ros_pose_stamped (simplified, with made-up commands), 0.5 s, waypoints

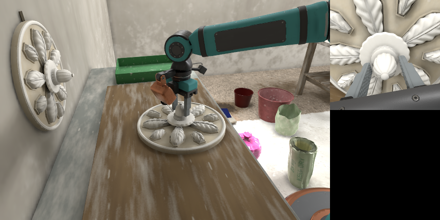R 672 -206 81, 0 -1 -100, -66 75 -1, 50. Camera 700 495 488, 3 -86 -50, -100 -2 -4
pose: {position: {x: 0.6716, y: -0.2062, z: 0.0811}, orientation: {x: -0.353, y: 0.935, z: -0.003, w: 0.000}}
gripper: {position: 0.0500}

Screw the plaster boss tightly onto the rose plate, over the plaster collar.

pose: {position: {x: 0.6710, y: -0.2057, z: 0.0807}, orientation: {x: -0.840, y: 0.543, z: 0.001, w: -0.001}}
